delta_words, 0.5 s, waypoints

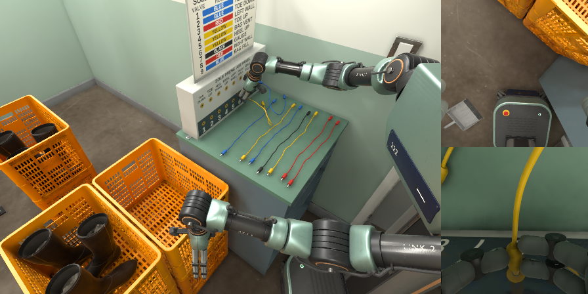R 115 747 1066, -18 94 27, -63 10 -77, 7, tips 0 -13 129, 12 11 130, -12 12 131. L -67 768 310, 0 100 0, 6 0 100, 126, tips 0 75 145, 12 -74 147, -12 -74 147. Base. Camera 823, -1 72 69, 100 2 0

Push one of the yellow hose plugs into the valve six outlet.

R left 12 down 2 away 10 tipnear 1 ccw 1 tipright 1 close 7t500512492i500489492m500487492 L near 1 B500500500
